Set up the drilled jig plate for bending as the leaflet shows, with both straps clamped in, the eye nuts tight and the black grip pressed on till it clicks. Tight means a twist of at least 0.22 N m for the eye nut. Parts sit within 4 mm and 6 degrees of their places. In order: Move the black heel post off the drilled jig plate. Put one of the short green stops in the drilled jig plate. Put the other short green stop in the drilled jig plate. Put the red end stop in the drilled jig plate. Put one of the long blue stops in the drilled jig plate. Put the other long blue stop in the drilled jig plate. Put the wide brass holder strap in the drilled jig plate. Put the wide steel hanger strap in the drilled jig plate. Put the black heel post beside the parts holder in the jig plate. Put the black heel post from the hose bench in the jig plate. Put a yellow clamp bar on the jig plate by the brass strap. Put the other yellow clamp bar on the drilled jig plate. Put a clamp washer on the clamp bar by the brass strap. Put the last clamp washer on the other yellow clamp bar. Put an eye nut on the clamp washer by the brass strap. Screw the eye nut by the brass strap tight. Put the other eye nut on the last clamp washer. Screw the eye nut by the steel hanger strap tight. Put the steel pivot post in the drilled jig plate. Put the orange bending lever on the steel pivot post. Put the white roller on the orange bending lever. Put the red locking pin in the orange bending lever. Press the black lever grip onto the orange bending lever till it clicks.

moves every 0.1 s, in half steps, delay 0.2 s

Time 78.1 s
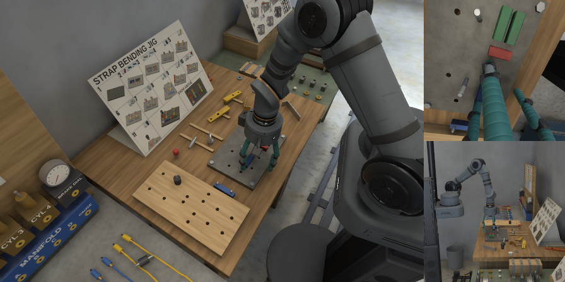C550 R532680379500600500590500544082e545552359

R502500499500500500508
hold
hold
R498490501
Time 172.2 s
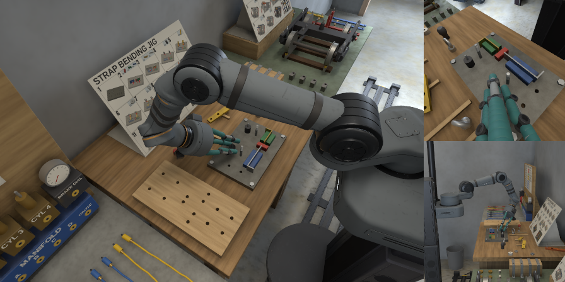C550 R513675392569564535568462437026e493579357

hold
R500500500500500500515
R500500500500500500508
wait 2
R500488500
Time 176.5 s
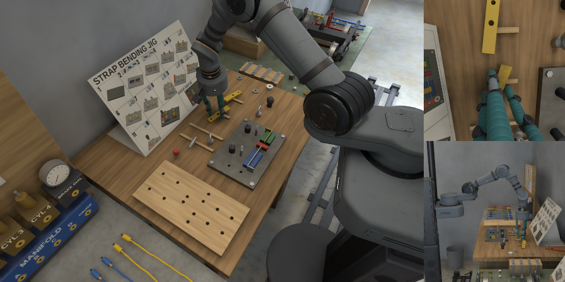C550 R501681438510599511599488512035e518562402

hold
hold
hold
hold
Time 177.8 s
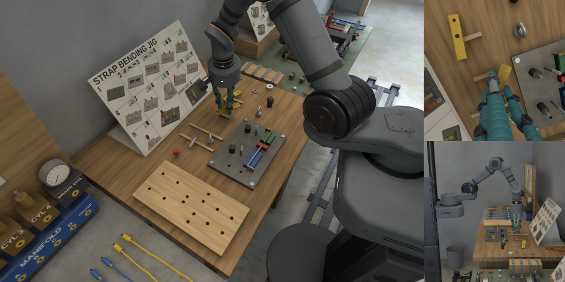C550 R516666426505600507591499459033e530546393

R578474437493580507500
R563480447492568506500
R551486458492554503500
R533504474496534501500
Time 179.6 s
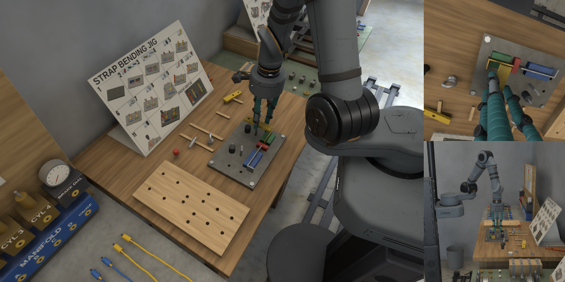C550 R536666410499600500545501411033e545538387

R500510500
R500510500
R500510500
R500510500
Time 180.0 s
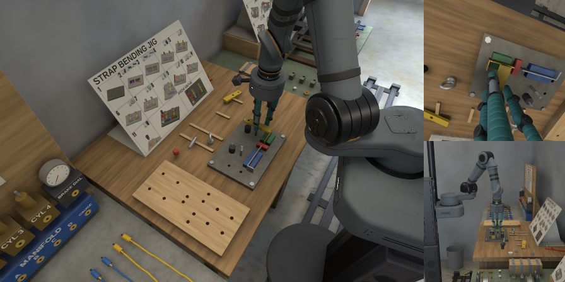C550 R536668410499600500545501411033e544539389

R500510500
R500510500
R500510500
R500510500
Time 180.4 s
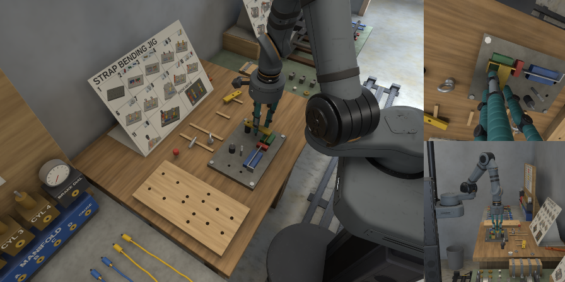C550 R536671410499600500545501411033e544541390

R500508500
R500508500
R500510500
R500500500
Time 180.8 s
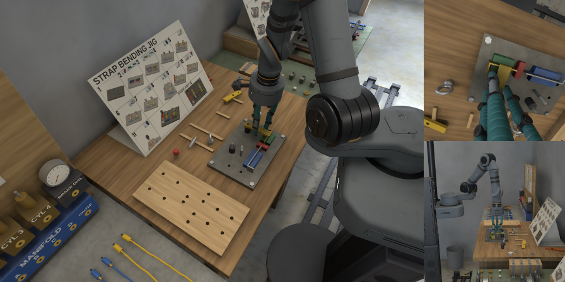C550 R536672410499600500545501411033e543542392

hold
hold
hold
hold
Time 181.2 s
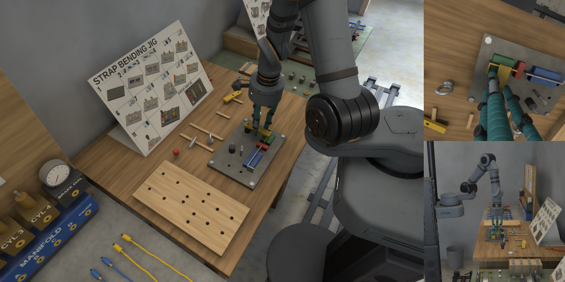C550 R536672410499600500545500411033e543543392

hold
hold
R499500498
hold
R501502497
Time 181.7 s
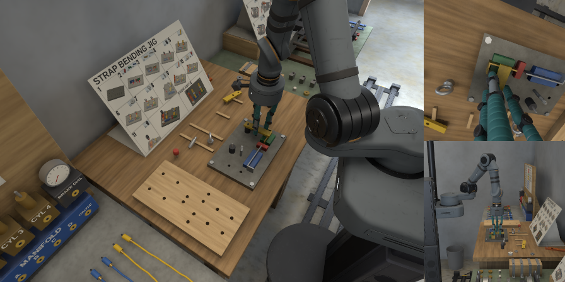C550 R536672410499600500545501411033e543543392

R502504499
hold
R501502502
R499502503
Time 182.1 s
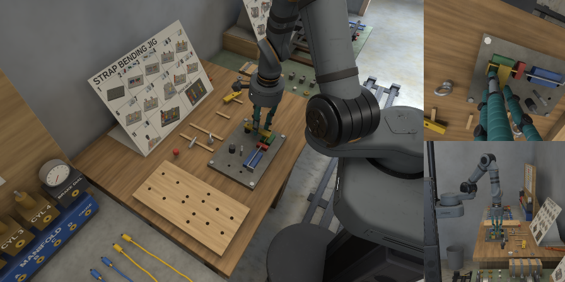C550 R536673409499600500545501411033e543543392

R498502501
R497502499
hold
hold
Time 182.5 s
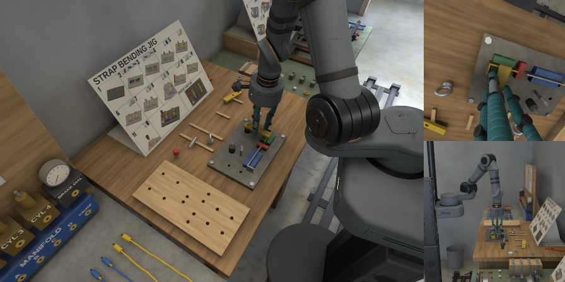C550 R536673410499600500545501411033e543543393

R499502498
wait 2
R500500500500500500514
R500500500500500500509
hold
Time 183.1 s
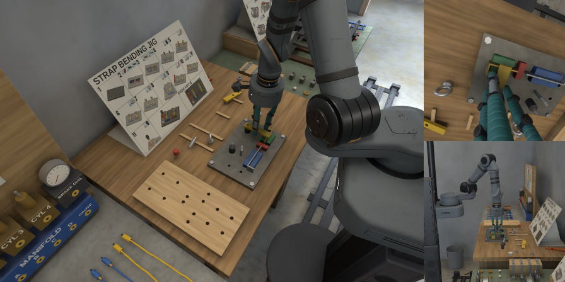C550 R536673410499600500545501411033e543543392

hold
hold
hold
R500490500
R500470500
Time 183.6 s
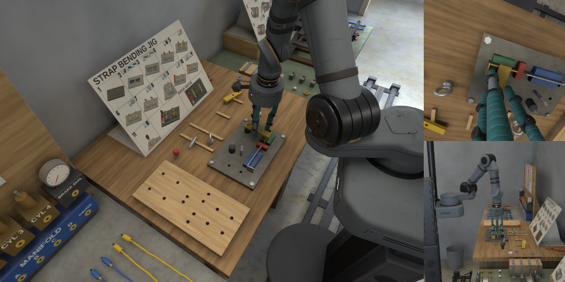C550 R536673410499600500545501411042e543543392

R499454506500498500500
R494446519498496501500
R485460545495492503508
R474490579492484506500
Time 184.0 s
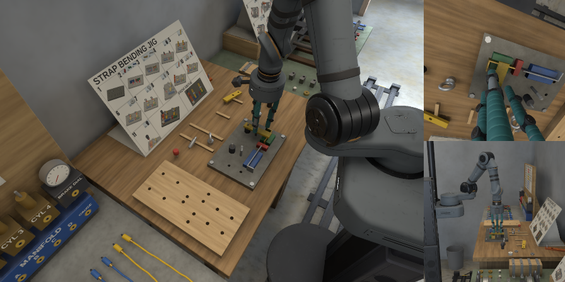C550 R535664411498600500547501412042e545537387

R467514603490480507500
R463524615491478508500
R461526617492476510500
R460524615494476512500
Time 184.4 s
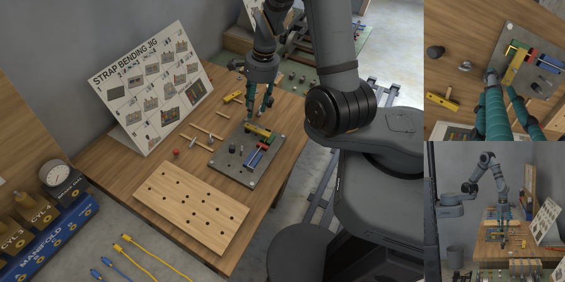C550 R530664429496600494557498418050e544544403

R463522608495478513500
R468520595496482512500
R475520576498486511500
R483520553500490507500
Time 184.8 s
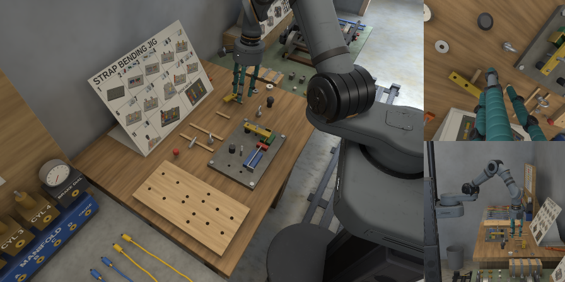C550 R522669453491599487570497429050e544558423

R490520531501494504500
R495518513
R498514504
R500508500
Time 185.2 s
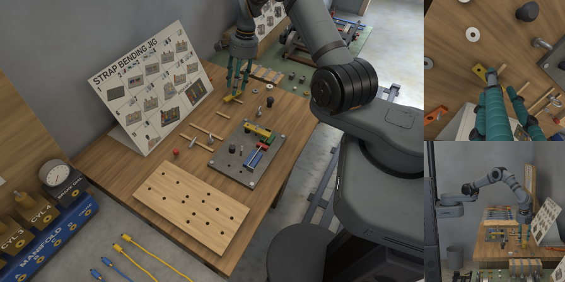C550 R519674463488598484575498434050e544566430

R499504498
R500502500
hold
hold
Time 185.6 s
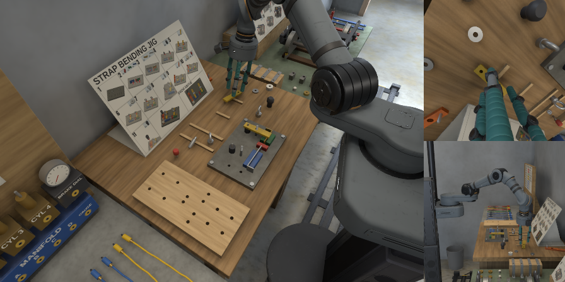C550 R519675463488598485575499434050e544566430

R499512496503502498500
R498524494504502495500
R497528492504502495500
R497528495
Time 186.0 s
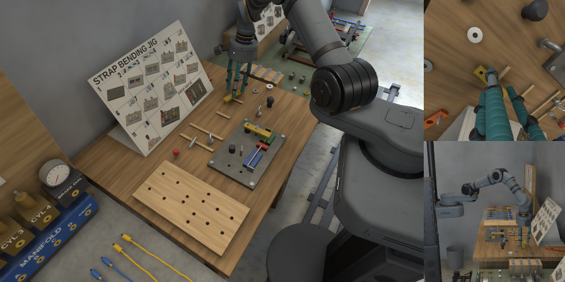C550 R519677462489599487574499433050e543567429

R499522496
R501516497
R500508500
hold
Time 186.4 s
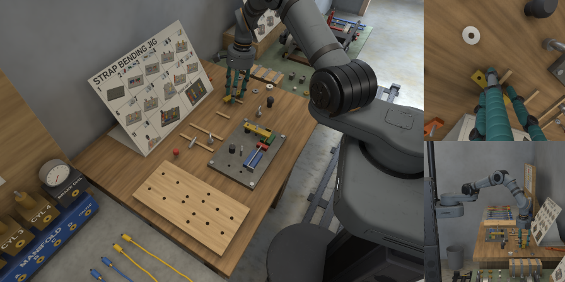C550 R518682461490599488574499433050e541569429

hold
R497506499500500500473
hold
R497506499498500501500
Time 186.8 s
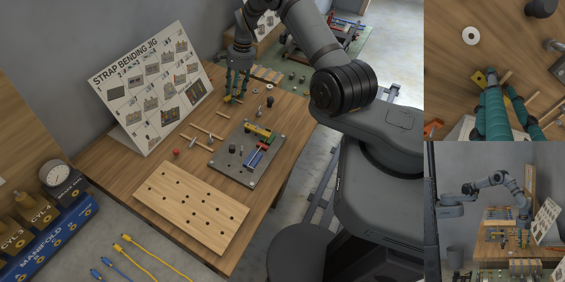C550 R519682461492599489574499433047e541570429

hold
hold
R496504498
hold
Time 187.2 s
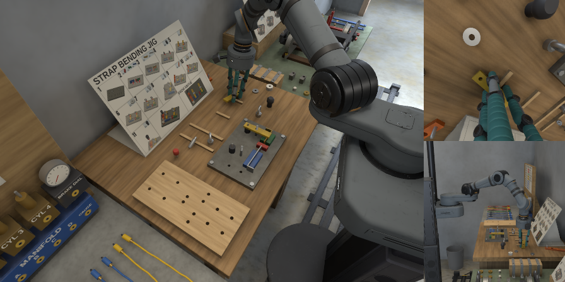C550 R518682461491599488574499433034e541570429

hold
R498484497
R498464494500498500500
R501454484503490501500
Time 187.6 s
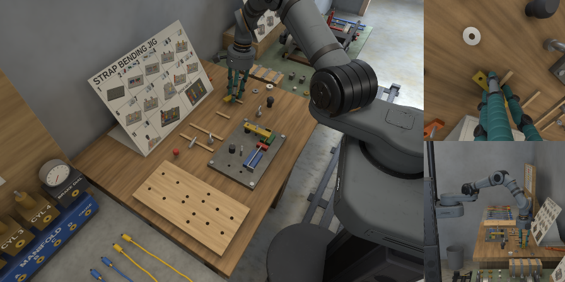C550 R518680461491599488574499433033e541569429

R503456466504478502500
R503466437506458501500
R503476410508440502500
R504480393508430502500
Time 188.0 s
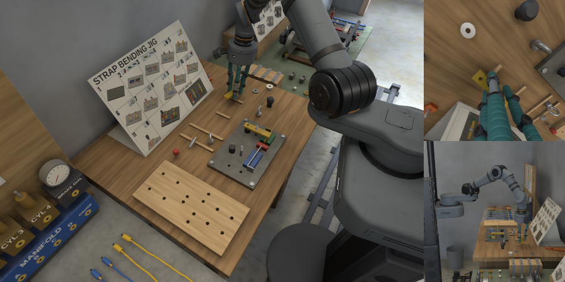C550 R519672453491599490585502447033e541558421

R506480386508424502500
R506480386507422500500
R506478386506424498500
R505478385508424497500
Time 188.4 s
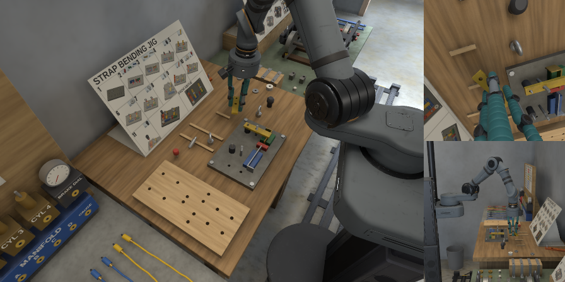C550 R520668429494600494600506502033e539545404

R505480385508422497500
R506480389505424497500
R504482397502430496500
R503486410502440496500e496484420
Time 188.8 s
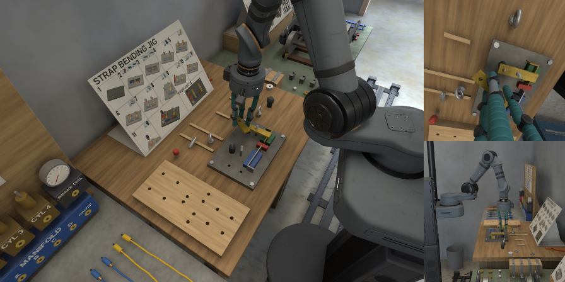C550 R521663404497600499582503557033e537536384

R502494428502452496500e496494427
R503508454501472497500e493506461
R502522482501488497500e485514493
R500522500e486516507
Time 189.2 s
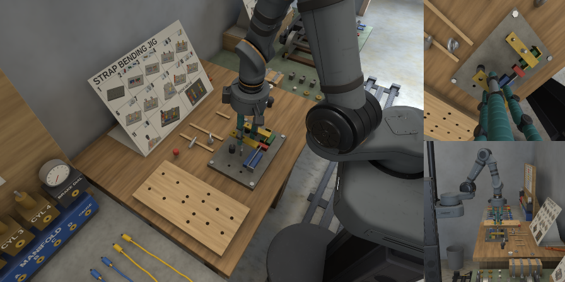C550 R522663387500600501556500583033e536534370

R499516503e492510506
R499508498e496508501
R501502497e501506494
hold
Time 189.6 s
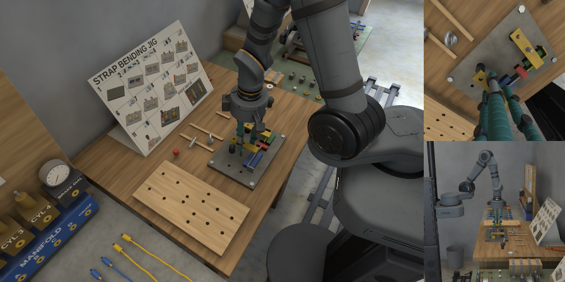C550 R521666388500600500555500583033e534537371

R501500502
hold
R500500500
hold
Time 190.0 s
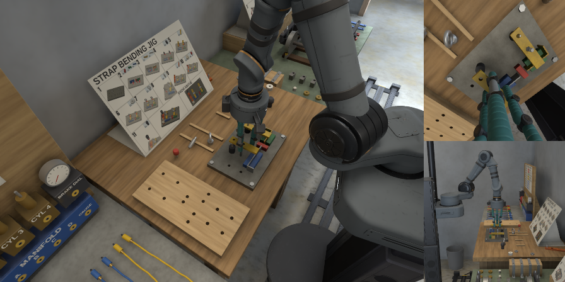C550 R522666388500600500555499583033e534537371

R498500504501500502500
R496500505
R498504504e501506497
R498508501e499508496
R501510497501502502500
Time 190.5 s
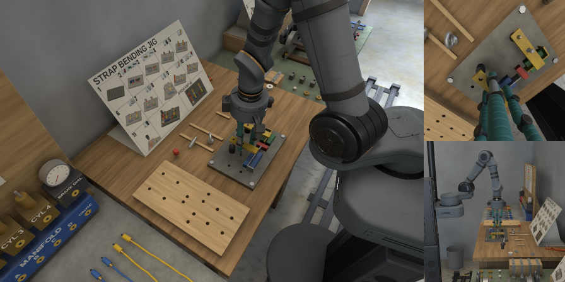C550 R521667388500600501555500583033e534538371

R500510500
R501510502500500500500
R500510500
R500510500e497514499
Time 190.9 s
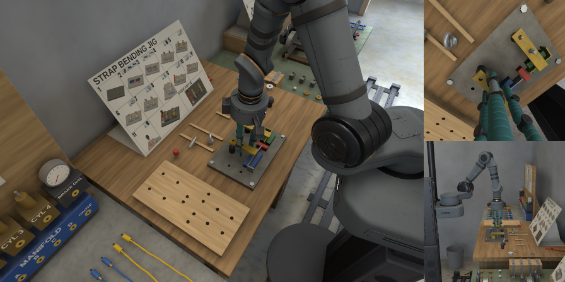C550 R521669388499600501556500583033e534540372

R500510500e499512498
R502510499e496508505
R501510502e496510505
R501510502e498510504
